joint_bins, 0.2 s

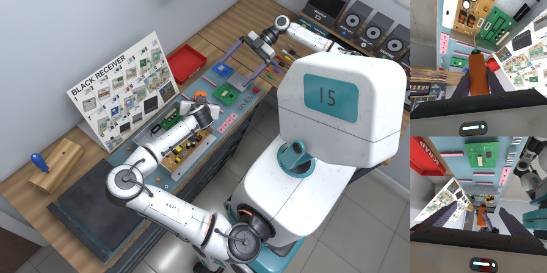R joints 81 80 -81 88 142 -76 -80, 458 -313 204, 14 81 -57, -99 17 0, 128. L joints 99 22 -98 114 61 -50 53, 464 -110 187, 42 -58 -70, 80 60 -1, 42. Torso joints 337. Base. Camera 108 455 1109, 23 -44 -87, -75 -65 14

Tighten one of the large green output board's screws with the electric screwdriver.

128 128 128 128 128 128 128 255 131 127 127 128 129 127 132 63 128 128 128 128
